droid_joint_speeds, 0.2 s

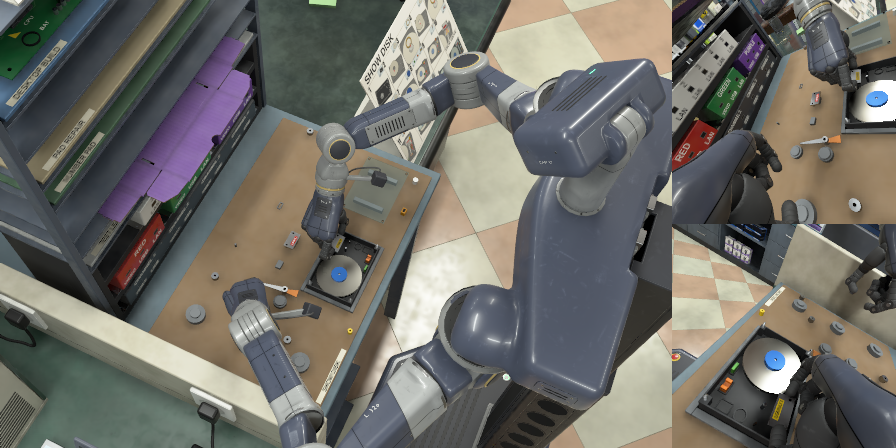R joints 35 58 -95 79 92 -64 -49, 413 -42 910, -19 -6 -98, -1 100 -6, 21, tips 17 21 107, 17 70 107, 6 45 65, -10 42 58, -22 41 52. L joints 63 86 -113 100 94 -32 -19, 468 198 985, 0 0 -100, -64 77 0, 21, tips 17 -21 107, 17 -72 108, 6 -44 74, -10 -41 66, -22 -39 59. Torso joints 693. Base. Camera 129 654 2359, 18 -45 -88, -91 -42 3

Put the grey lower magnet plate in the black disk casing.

[0.02, 0.03, 0.02, 0.06, 0.01, -0.04, 0.04, 0.94, 0.000, 0.000, 0.000, 0.000, 0.000, 0.000, 0.000, 0.000, 0.000, 0.000, 0.000, 0.000, 0.000, 0.000, 0.000, 0.00, 0.00, 0.00, 0.00, 0.00, 0.00, 0.00, 0.78, 0.000, 0.000, 0.000, 0.000, 0.000, 0.000, 0.000, 0.000, 0.000, 0.000, 0.000, 0.000, 0.000, 0.000, 0.000, 0.000, 0.000, 0.000, 0.00]
